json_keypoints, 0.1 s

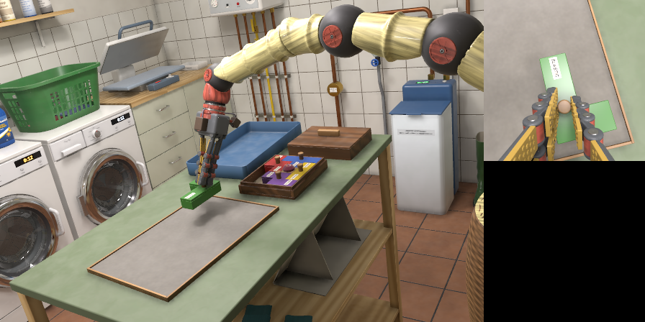R 871 155 119, 4 43 -90, 100 -8 1, 16. Camera -151 946 629, 69 -64 -35, -72 -68 -17
{"arm": {"points": [865.3, 103.0, 226.9, 852.6, 156.2, 118.6, 888.7, 153.4, 119.0]}}

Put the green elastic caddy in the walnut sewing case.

{"arm": {"points": [859.6, 88.8, 250.3, 860.4, 141.4, 142.0, 880.1, 137.8, 142.2]}}
